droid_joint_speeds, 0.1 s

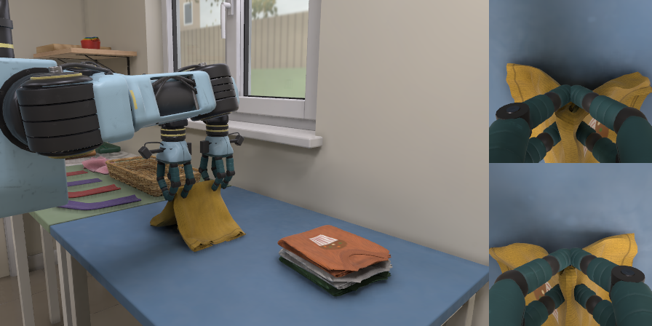R joints 96 -2 -104 52 -76 82 -37, 552 24 117, 0 1 -100, -1 -100 -1, 0, tips 18 -5 131, 19 5 132, -19 9 130, -19 -10 130. L joints 100 23 -101 104 -83 81 169, 416 25 117, 0 0 -100, 0 100 0, 0, tips 19 5 131, 19 -4 132, -19 -11 130, -19 9 130. Torso joints 639. Base. Camera -115 -761 392, 69 70 -21, 72 -70 1

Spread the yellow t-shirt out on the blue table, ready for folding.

[0.19, 0.01, 0.11, -0.01, 0.08, 0.20, -0.01, 1.00, 0.000, 0.000, 0.000, 0.000, 0.000, 0.000, 0.000, 0.000, 0.000, 0.000, 0.000, 0.000, 0.17, 0.02, 0.17, -0.02, 0.21, 0.21, -0.03, 1.00, 0.000, 0.000, 0.000, 0.000, 0.000, 0.000, 0.000, 0.000, 0.000, 0.000, 0.000, 0.000, 0.000, 0.000, 0.000, 0.00]
